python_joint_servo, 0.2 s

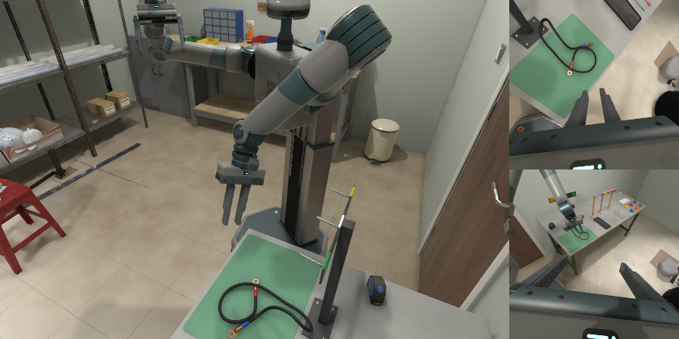R joints 93 34 -38 111 -71 89 8, 506 -56 568, 15 73 -66, 98 -20 -1, 128. L joints -25 133 -2 137 -114 45 -16, 474 453 202, 32 21 -92, 95 -8 31, 28. Torso joints 728. Camera 691 1040 815, -36 -74 -57, -90 44 1
right.servo_j([1.615, 0.598, -0.668, 1.936, -1.233, 1.557, 0.141])
right.gripper.move(0.128)
left.servo_j([-0.432, 2.313, -0.027, 2.384, -1.991, 0.784, -0.285])
left.gripper.move(0.028)
torso.move(0.728)

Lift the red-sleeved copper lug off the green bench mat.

right.servo_j([1.615, 0.598, -0.668, 1.937, -1.233, 1.556, 0.141])
left.servo_j([-0.676, 2.321, -0.004, 2.345, -2.188, 0.833, -0.312])
left.gripper.move(0.025)
